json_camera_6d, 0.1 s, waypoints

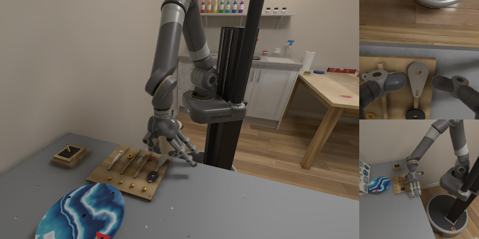R -60 135 655, -1 86 51, 95 17 -26, 34, tips 0 -30 158, 30 125 157, 0 27 160, -30 125 157. Base. Camera 486, 1 -86 -50
{"arm": {"position": [-0.060, 0.135, 0.655], "rotation": [0.305, -0.478, 0.824, 0.952, 0.165, -0.257], "gripper": 0.034, "thumb": [0.000, -0.030, 0.158], "index": [0.030, 0.125, 0.157], "middle": [0.000, 0.027, 0.160], "ring": [-0.030, 0.125, 0.157]}, "base": [0.000, 0.000, 0.000]}

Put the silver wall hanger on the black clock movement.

{"arm": {"position": [-0.060, 0.147, 0.662], "rotation": [0.304, -0.472, 0.827, 0.953, 0.163, -0.257], "gripper": 0.034, "thumb": [0.000, -0.030, 0.157], "index": [0.030, 0.126, 0.157], "middle": [0.000, 0.027, 0.160], "ring": [-0.030, 0.126, 0.157]}, "base": [0.001, 0.000, 0.000]}
